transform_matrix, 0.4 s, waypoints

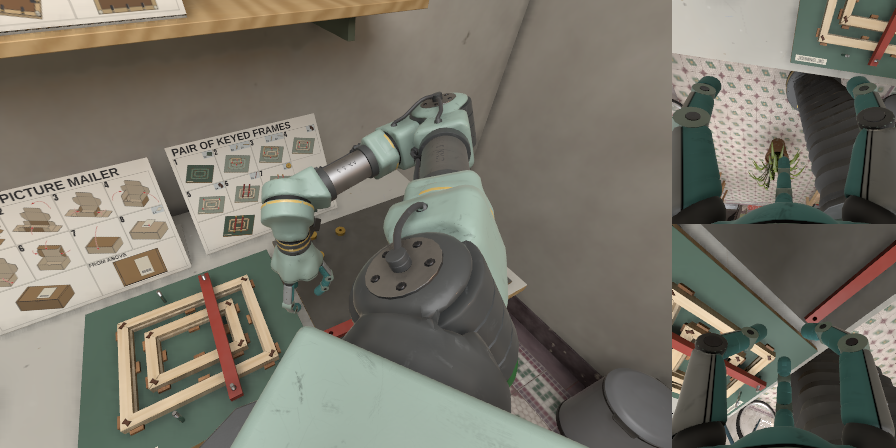R 273 -380 132, -2 -1 -100, -91 41 2, 46, tips 0 -31 147, 27 15 147, -27 16 147. L 444 85 345, 0 0 -100, 0 -100 0, 142, tips 0 82 147, 71 -41 147, -71 -41 147. Base. Head -65 44. Camera 60 -77 686, 30 -65 -70, -91 -42 0
right matrix: -0.413 -0.911 -0.025 0.273 -0.911 0.413 -0.006 -0.380 0.016 0.020 -1.000 0.132; gripper: 0.046; thumb: 0.000 -0.031 0.147; index: 0.027 0.015 0.147; middle: -0.027 0.016 0.147
left matrix: 1.000 0.001 -0.002 0.444 0.001 -1.000 0.001 0.085 -0.002 -0.001 -1.000 0.345; gripper: 0.142; thumb: 0.000 0.082 0.147; index: 0.071 -0.041 0.147; middle: -0.071 -0.041 0.147
base: 0.000 0.000 0.000
head: -1.141 0.772

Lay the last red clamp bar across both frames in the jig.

right matrix: 0.121 -0.993 -0.007 0.161 -0.993 -0.120 -0.003 -0.454 0.002 0.007 -1.000 0.106; middle: -0.026 0.016 0.147
left matrix: 1.000 0.001 -0.003 0.444 0.001 -1.000 0.000 0.085 -0.003 0.000 -1.000 0.345
